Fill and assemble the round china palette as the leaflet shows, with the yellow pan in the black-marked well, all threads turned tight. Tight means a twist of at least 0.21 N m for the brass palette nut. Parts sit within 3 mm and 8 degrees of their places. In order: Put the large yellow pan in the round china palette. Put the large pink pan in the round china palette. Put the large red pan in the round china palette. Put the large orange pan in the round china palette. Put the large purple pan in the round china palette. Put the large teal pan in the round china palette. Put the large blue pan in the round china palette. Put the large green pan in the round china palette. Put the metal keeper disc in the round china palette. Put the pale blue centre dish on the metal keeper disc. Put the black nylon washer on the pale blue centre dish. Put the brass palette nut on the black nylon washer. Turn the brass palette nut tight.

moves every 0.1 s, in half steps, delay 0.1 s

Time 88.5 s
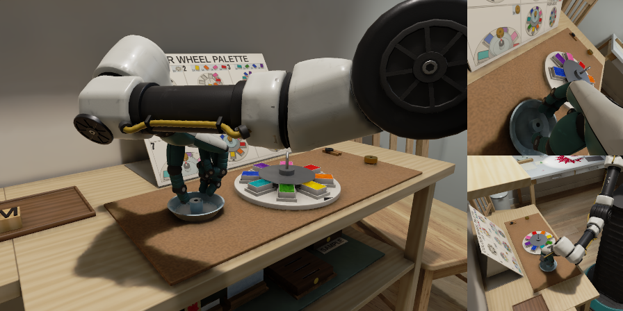C517 R484556375500600500566500575028t516527623i523570625m506570624r490540565l479539559e536504314

R500514498t499494501i500502500m500502501r500500501l500500501
Rt499492502
Rt499490502i501504501
Rt500496501
Rt500505500i500497500m500496500
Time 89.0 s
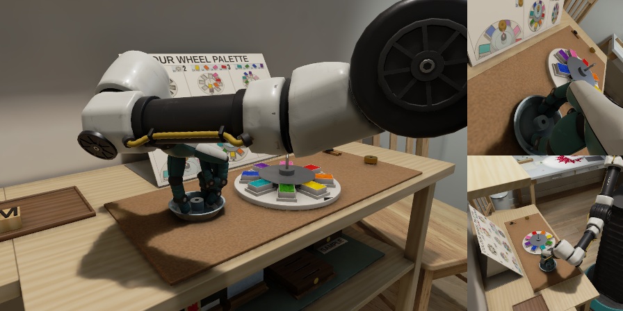C517 R484559375500600500566500575034t515522624i524571625m506571625r490540566l479539559e536504314

Ri500496500
Rt500506500m500496500
Rt500505500i500497500m500496500
Rt500504500i500496500m500496500
Rt500504500m500496500
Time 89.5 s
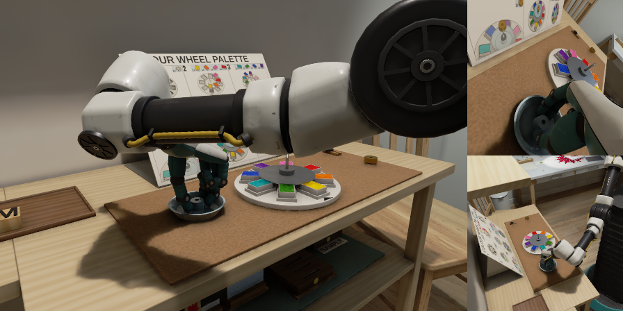C517 R484559375500600500566500575020t515530624i524565625m506565625r490540566l479539559e536504314

Rt500504500i500496500m500496500
Rt500504500i500501500m500496500
Rt500499500m500495500
Rt501505498i499498499m500499499
Rt501510497i499495499m500497498r500500497l500500497
Rt501508498i500496500m500499499l501500497
